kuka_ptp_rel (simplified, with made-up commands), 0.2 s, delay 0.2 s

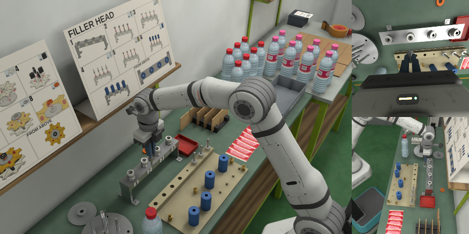R joints 50 32 87 0 62 3, 440 -447 196, 0 0 -100, -79 -61 0, 7. Torso joints 523. Base. Camera 589 449 1084, -21 -75 -63, -96 27 -1

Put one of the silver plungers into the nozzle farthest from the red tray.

PTP_REL {A1 -1.70, A2 1.86, A3 -3.79, A4 0.01, A5 1.91, A6 1.71}
GRIP(0.2)
